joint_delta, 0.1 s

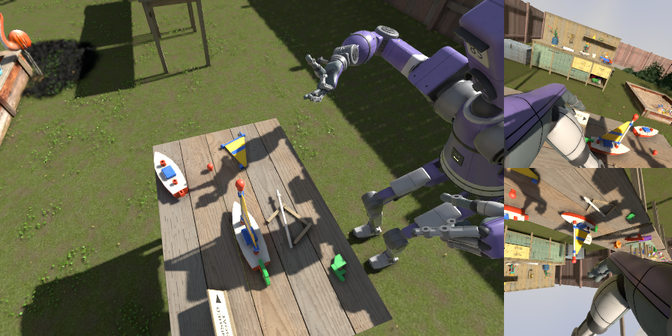R joints 72 91 -28 126 -57 10 7, 547 -244 378, 83 27 48, 16 72 -68, 96, tips 15 -12 123, 23 106 124, 6 106 125, -10 40 66. L joints 93 70 -9 120 80 -80 83, 506 263 401, 39 -69 -61, -89 -44 -7, 72, tips 15 12 123, 15 -106 124, 6 -44 75, -10 -40 66. Torso joints 306. Base. Camera 873 393 812, -13 -60 -79, -97 23 -1

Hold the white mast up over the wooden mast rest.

R588438326494566369599500t500500500i499500500m499500500r500500500 L499501501500501501500499t500500500i500500500m500500500r500500500
